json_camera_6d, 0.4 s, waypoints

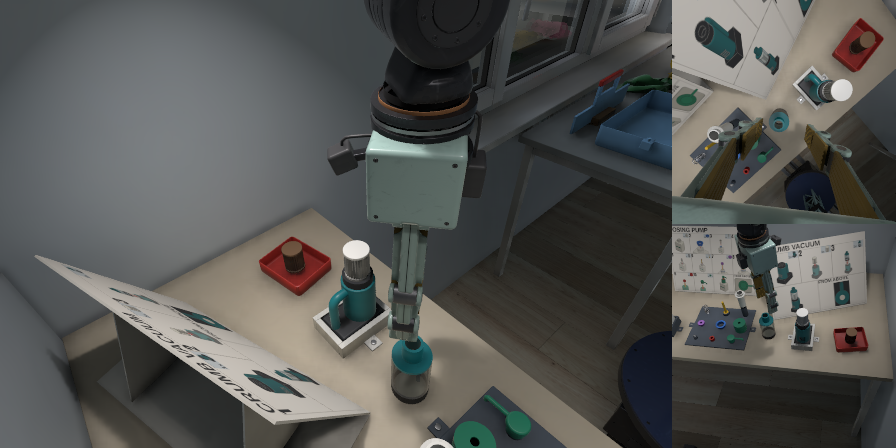R 92 89 511, 7 76 65, 24 -64 73, 84. Camera 608, -8 -76 -64
{"arm": {"position": [0.092, 0.089, 0.511], "rotation": [-0.969, -0.103, 0.223, 0.236, -0.643, 0.729], "gripper": 0.084}}

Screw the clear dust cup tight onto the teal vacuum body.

{"arm": {"position": [0.106, 0.167, 0.559], "rotation": [-0.969, -0.094, 0.229, 0.236, -0.638, 0.733], "gripper": 0.084}}
